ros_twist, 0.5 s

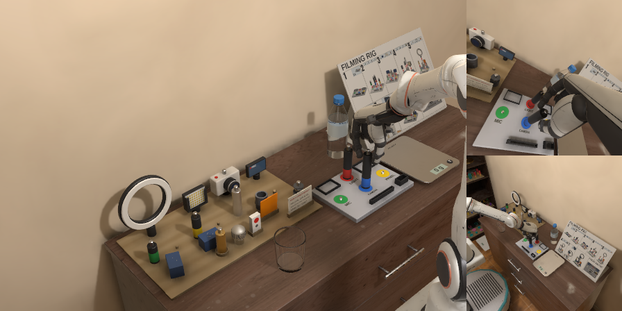R 545 -264 934, 1 0 -100, 97 -25 1, 11, tips 10 43 177, 33 88 178, 10 63 95, -14 60 85, -31 58 77. Base. Camera -320 829 1862, 67 -49 -55, -62 -78 -7

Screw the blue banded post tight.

twist: {linear: {x: -0.001, y: 0.000, z: -0.001}, angular: {x: 0.00, y: 0.00, z: 0.00}}
gripper: {position: 0.000}
thumb: {thumb_x: 0.014, thumb_y: 0.023, thumb_z: -0.001}
index: {index_x: -0.007, index_y: -0.023, index_z: -0.004}
middle: {middle_x: 0.000, middle_y: 0.000, middle_z: 0.002}
ring: {ring_x: 0.000, ring_y: -0.002, ring_z: 0.004}
little: {little_x: 0.001, little_y: 0.000, little_z: 0.002}
cmd_vel: {linear: {x: 0.000, y: 0.000}, angular: {z: 0.000}}
